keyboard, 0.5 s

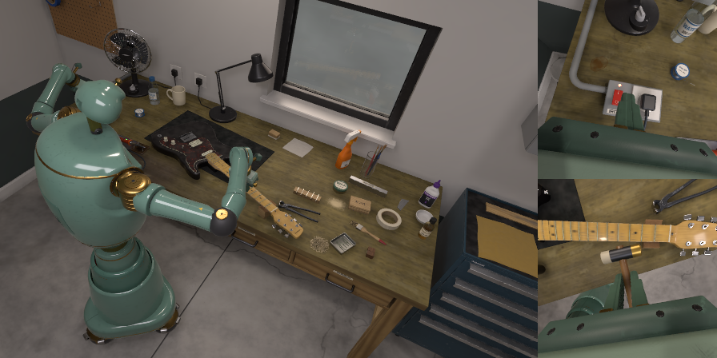R 25 1046 1021, 13 97 21, 86 -1 -52, 12. L -840 1077 1664, 26 82 51, 89 -1 -45, 0. Base. Camera 1225, 8 69 72, 99 -12 0

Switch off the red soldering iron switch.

R> x12 L> a8 f13 w4 k1 q2 j1
